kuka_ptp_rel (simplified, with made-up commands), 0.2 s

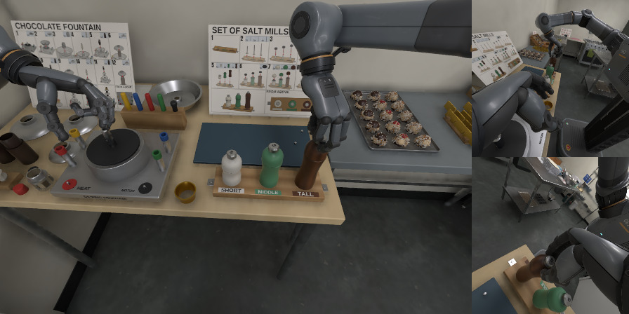R joints 105 58 -108 79 -52 110 15, 489 -189 1053, -1 2 -100, -95 -31 0, 31, tips 17 23 123, 26 71 125, 6 71 125, -13 40 66. L joints 41 77 -33 75 -41 103 146, 455 292 1112, -64 -31 -70, -43 90 0, 56, tips 16 -10 124, 27 -83 125, 6 -83 124, -13 -40 67. Torso joints 644. Base. Head 0 49. Camera 129 0 1396, 66 0 -75, 0 -100 0

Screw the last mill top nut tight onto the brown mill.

R: PTP_REL {A1 6.89, A2 -1.50, A3 -5.18, A4 5.42, A5 -7.65, A6 -2.37, A7 -19.33}
R: GRIP(31.6)
L: PTP_REL {A1 0.03, A2 0.02, A3 0.02, A4 0.11, A5 0.01, A6 -0.05, A7 0.10}
L: GRIP(55.9)
